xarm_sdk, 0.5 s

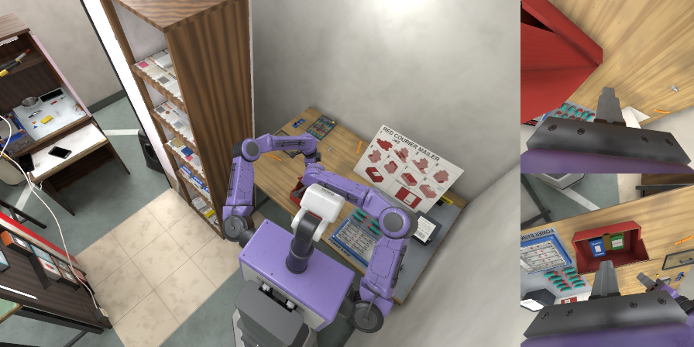R 435 114 370, 28 2 -96, 20 98 8, 0. L 621 187 283, 18 -27 -95, 94 33 8, 0. Base. Camera -243 -63 1442, 48 33 -82, 56 -83 0
right.set_servo_cartesian([434.8, 113.9, 369.9, 175.2, 15.8, 166.9])
right.set_gripper_position(0)
left.set_servo_cartesian([621.2, 186.6, 283.1, 175.1, 18.3, 107.7])
left.set_gripper_position(0)
base.move(0.0, 0.0, 0.0)

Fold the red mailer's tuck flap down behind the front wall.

right.set_servo_cartesian([435.5, 114.1, 368.8, 175.2, 15.7, 166.9])
left.set_servo_cartesian([611.4, 108.8, 236.0, 180.0, 10.1, 78.3])
left.set_gripper_position(1)
